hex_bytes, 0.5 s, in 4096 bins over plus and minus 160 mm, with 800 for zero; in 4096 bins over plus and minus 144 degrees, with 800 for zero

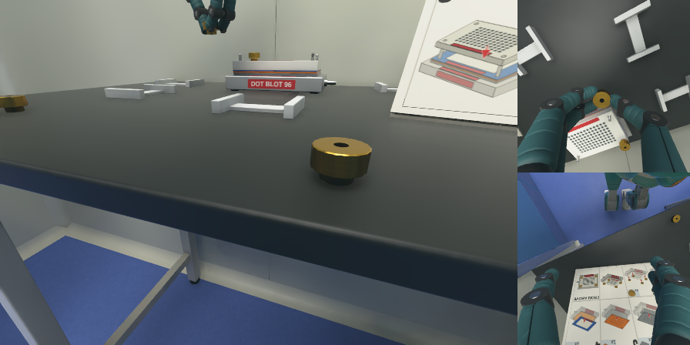R 289 -206 -15, 0 100 0, -77 0 64, 126, tips 0 -75 146, 12 74 147, -12 74 147. L -77 -60 443, -1 100 0, -68 0 73, 15, tips 0 16 145, 12 -17 146, -12 -16 146. Base. Head 40 25. Camera 51, 0 42 91, 100 0 0

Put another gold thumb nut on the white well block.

8008008008008008000008008008008008008008008008002D541B8508047FF649FF5800800800800800800800800800800800800800800
